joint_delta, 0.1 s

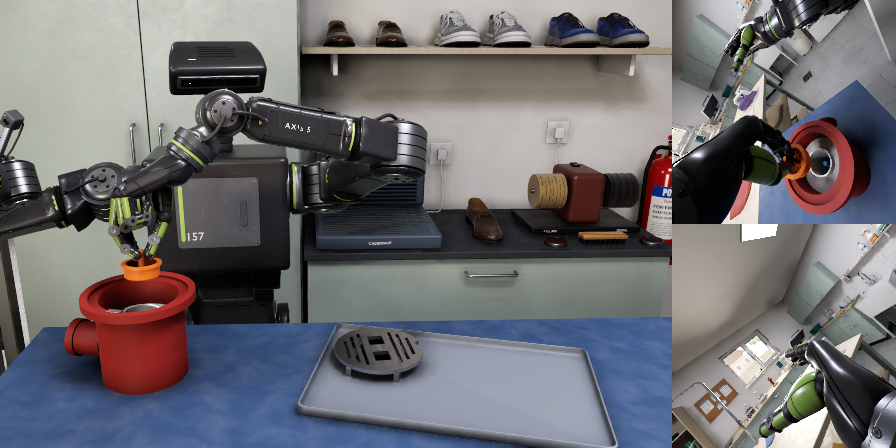R joints 44 72 -19 138 0 -79 146, 474 -358 319, 97 21 13, 17 -95 28, 96, tips 15 -12 123, 21 106 124, 4 106 125, -13 107 122, -28 104 102. L joints 114 21 -83 94 104 -59 -7, 447 -79 193, 26 -5 -96, -14 99 -9, 1, tips 15 -38 124, 24 -54 125, 7 -53 125, -10 -42 60, -21 -40 54. Torso joints 319. Camera 1288 106 488, -95 10 -30, 11 99 0

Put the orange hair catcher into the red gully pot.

R501499499500500500499500 L489488500494495509495501t500495499i499502499m499503499r500500499l500500500
